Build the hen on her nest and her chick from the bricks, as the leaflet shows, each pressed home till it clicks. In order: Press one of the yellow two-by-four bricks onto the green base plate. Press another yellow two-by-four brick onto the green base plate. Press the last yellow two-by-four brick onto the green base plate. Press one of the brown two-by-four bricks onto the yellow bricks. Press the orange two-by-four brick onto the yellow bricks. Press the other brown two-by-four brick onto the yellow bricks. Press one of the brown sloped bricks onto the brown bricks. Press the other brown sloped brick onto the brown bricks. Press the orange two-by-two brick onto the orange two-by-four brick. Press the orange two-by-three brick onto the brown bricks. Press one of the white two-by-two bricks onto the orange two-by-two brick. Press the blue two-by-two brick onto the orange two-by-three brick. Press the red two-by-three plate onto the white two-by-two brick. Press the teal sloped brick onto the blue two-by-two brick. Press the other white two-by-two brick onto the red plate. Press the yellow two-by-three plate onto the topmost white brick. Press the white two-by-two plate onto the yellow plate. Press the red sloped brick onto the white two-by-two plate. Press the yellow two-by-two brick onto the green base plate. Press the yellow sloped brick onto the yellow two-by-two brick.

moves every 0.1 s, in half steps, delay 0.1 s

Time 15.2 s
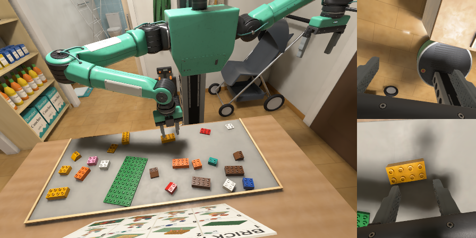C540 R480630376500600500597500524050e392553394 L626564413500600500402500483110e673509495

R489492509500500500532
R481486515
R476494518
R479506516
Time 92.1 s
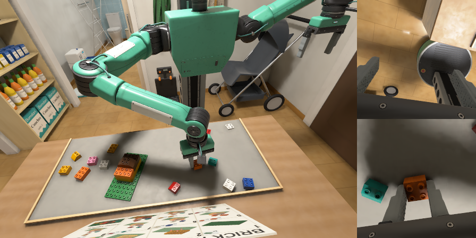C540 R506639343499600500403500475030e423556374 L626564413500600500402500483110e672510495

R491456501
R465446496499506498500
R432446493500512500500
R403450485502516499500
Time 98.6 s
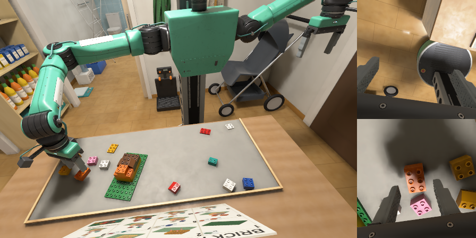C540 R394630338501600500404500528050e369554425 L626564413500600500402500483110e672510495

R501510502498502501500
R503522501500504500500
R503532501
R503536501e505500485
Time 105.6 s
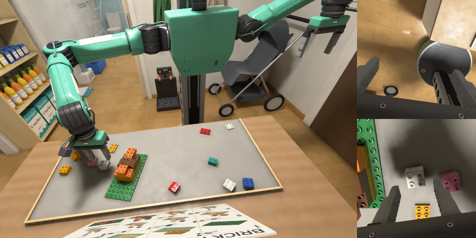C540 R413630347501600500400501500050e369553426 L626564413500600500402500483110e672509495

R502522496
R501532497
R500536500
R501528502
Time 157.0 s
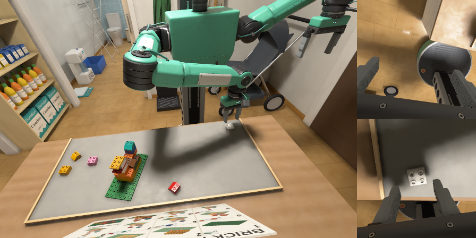C540 R550630395499600500405499470050e465550367 L626564413500600500402500483110e672510495

hold
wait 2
R496498500
hold
hold
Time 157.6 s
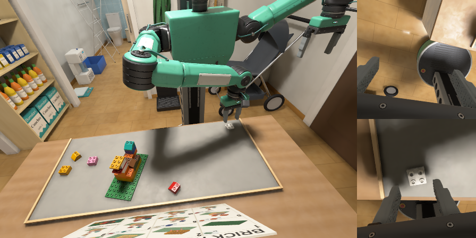C540 R550630395500600500405500470050e465550367 L626564413500600500402500483110e672510495

hold
R498510501
R498524501500498500500
R497542499
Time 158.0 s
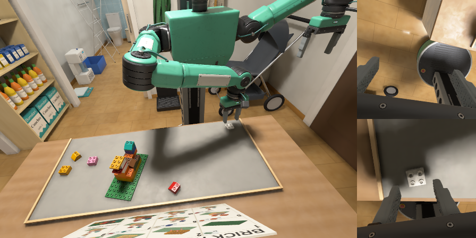C540 R549631395499600500405500470050e465550367 L626564414500600500402500483110e672510495

R499548498
R498538501
R499520503499500498485
hold
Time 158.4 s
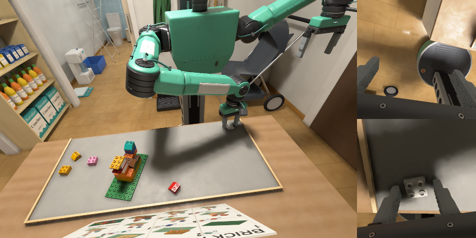C540 R549640395499600500405500469050e466556367 L626564413500600500402500483110e672510495

hold
hold
R498498501500500500497
hold
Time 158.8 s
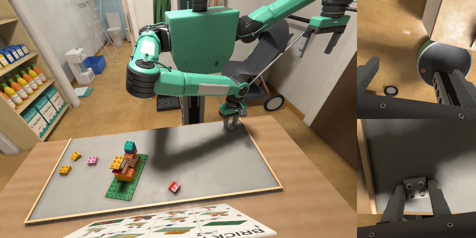C540 R550640395500600500405500469032e466557367 L626564413500600500402500483110e672510495

R497500502500500500486
hold
R497496502
R497476502
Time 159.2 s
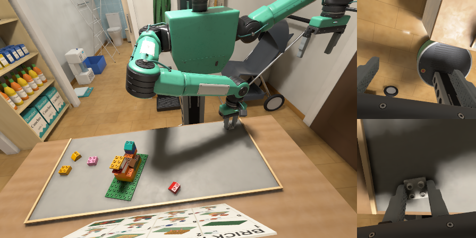C540 R549640395500600500405500469031e466557367 L626564413500600500402500483110e672510495

R493452497
R472436485500504500500e464454499
R443432470500508500500
R416436456500510500500
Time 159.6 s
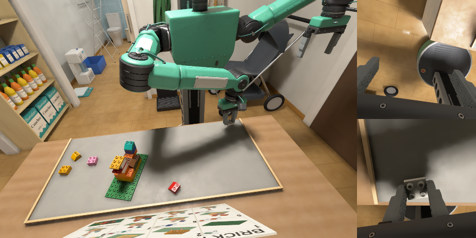C540 R546630393500600500404500471031e462551367 L627564413500600499402500483110e672509495

R399446445500512500500
R391452439500512500500
R389460440500512500500
R387466441500514500500e381478540
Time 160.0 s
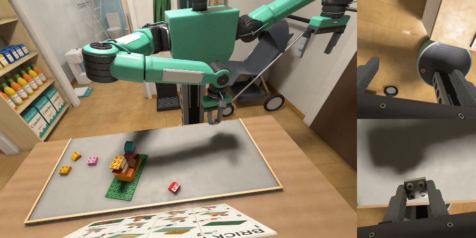C540 R525619381501600500402501479031e438543370 L626564413500600500402500483110e672509495

R386468440501514502500
R387470437501514502500
R386472435498514501500
R385476438498514501500
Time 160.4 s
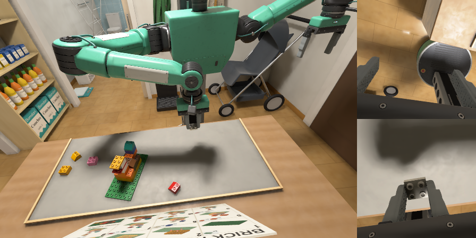C540 R501613367501600501401501490031e413540379 L626564414500600499402500483110e672510495

R385478438498514501500e419500556
R385480438500514500500e431496555
R385480438500514500500
R385482438499514503500
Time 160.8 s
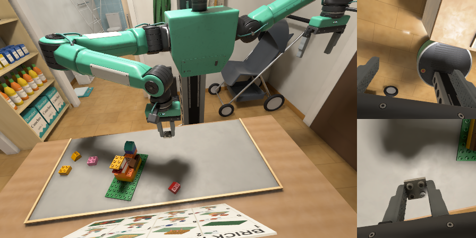C540 R480609356501600500400501499031e395540392 L626564413500600499402500483110e672510495

R387484437499514503500
R389488440498514501500
R396490445498512501500
R411494452498510501500e482500521
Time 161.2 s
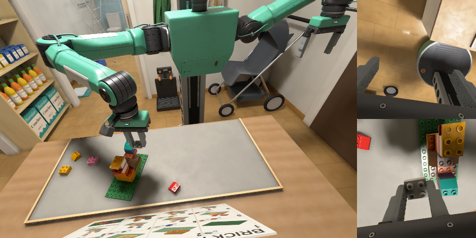C540 R456606342500600501400500509031e385542402 L626564413500600500402500483110e672510495

R428500461500508500500
R451508472498506501500
R468514483498504501500
R484510494
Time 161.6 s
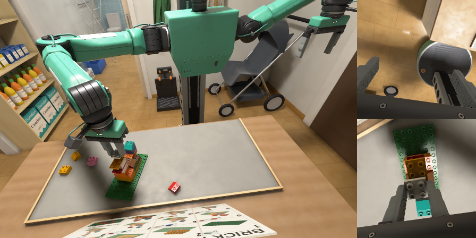C540 R440607333500600500401500515031e382543405 L626564413500600500402500483110e672510495

hold
hold
hold
hold
hold
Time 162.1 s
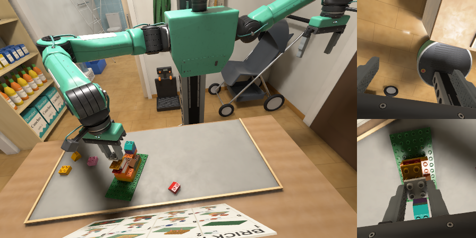C540 R438608332500600500401500516031e381544406 L626564413500600500402500483110e672510495

R503498501
hold
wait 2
R501506502
R503514501500502500500
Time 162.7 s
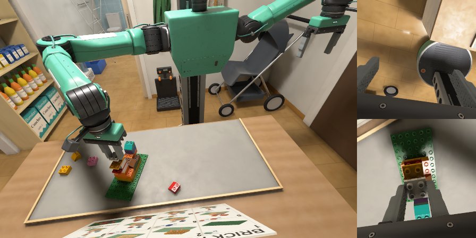C540 R439608332500600500401500516031e382544405 L626564413500600500402500483110e672510495

R502516499
R501510502
R502504506
R503502508
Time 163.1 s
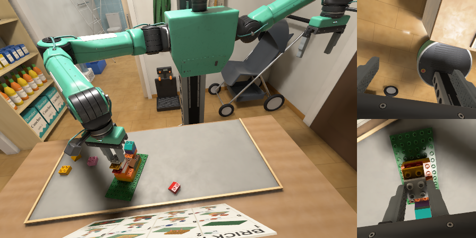C540 R439611332500600500401500517031e382545405 L626564413500600500402500483110e672510495

R501502502
R501500497
R501500502
R503502508
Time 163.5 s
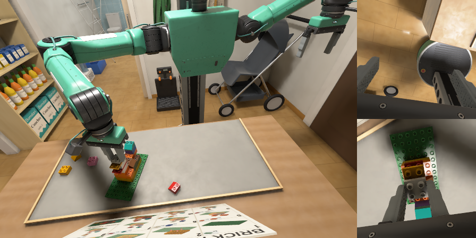C540 R439611332500600500401500517031e382545404 L626564414500600499402500483110e672510495

R502512506
R498522501
R500522500
hold
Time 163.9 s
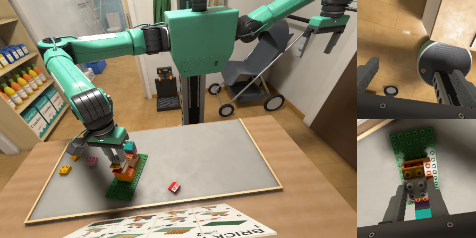C540 R439612332500600500401500517031e382545405 L626564414500600499402500483110e672510495

hold
R498518501
hold
R499510503
R499502503500500500511
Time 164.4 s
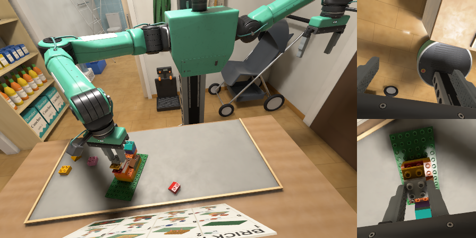C540 R439612332500600500401500517031e382545404 L626564414500600499402500483110e672509495

hold
R499498503
hold
R499490503
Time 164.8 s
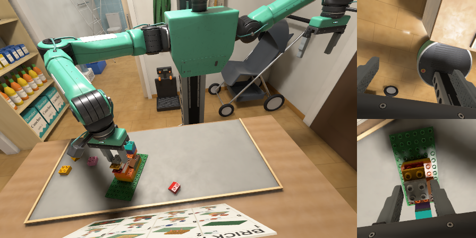C540 R439613332500600500401500516042e382545404 L626564413500600500402500483110e672510495

R501476502
R504460500500496500508
R527454495500480500500
R555460489500462500500e532478465
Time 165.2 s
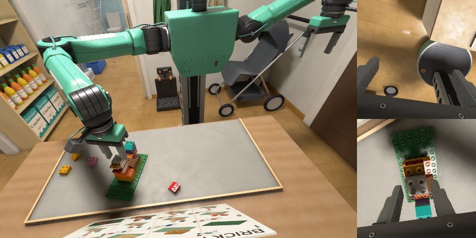C540 R439609332500600500401500516042e382544405 L626564413500600500402500483110e672510495

R583486481500444500500e551482446
R597518477500434500500
R603542475500430500500
R600552475498430501500
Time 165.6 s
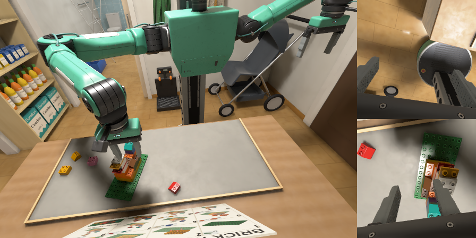C540 R455605328500600500402500478050e391541395 L626564414500600500402500483110e672509495

R595560478497434499500
R585562482499440498500
R570560484499450498500
R554556487498462501500e554524466
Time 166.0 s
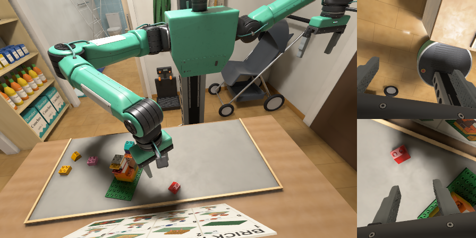C540 R473616324500600500421500439050e406546383 L626564413500600500402500483110e672510495

R535550492498474501500e540518477
R518540495499484498500
R507524500
hold
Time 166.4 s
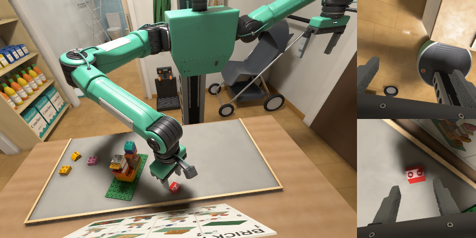C540 R484628321499600501439500421050e414551378 L626565413500600500402500483110e672510495

hold
hold
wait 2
R496498500
hold
